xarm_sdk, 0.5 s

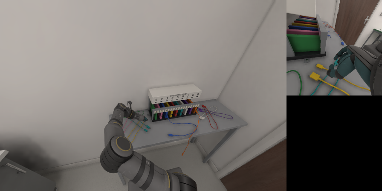R 507 42 920, 41 -34 -85, -63 -77 0, 10, tips 14 23 90, 14 56 92, 6 37 62. Base. Camera 25 142 1504, 79 -17 -59, -21 -98 0
arm.set_servo_cartesian([507.4, 41.6, 920.3, 179.7, -32.1, -39.2])
arm.set_gripper_position(109)
arm.move_thumb(14.4, 23.4, 90.4)
arm.move_index(14.3, 56.2, 91.9)
arm.move_middle(5.5, 36.5, 62.2)
base.move(0.0, 0.0, 0.0)

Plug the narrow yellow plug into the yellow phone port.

arm.set_servo_cartesian([520.5, 17.7, 904.8, 166.5, -31.5, -31.6])
arm.set_gripper_position(104)
arm.move_thumb(14.6, 23.5, 90.4)
arm.move_index(14.5, 55.7, 91.9)
arm.move_middle(5.5, 36.6, 61.5)
base.move(0.0, 0.2, 0.0)
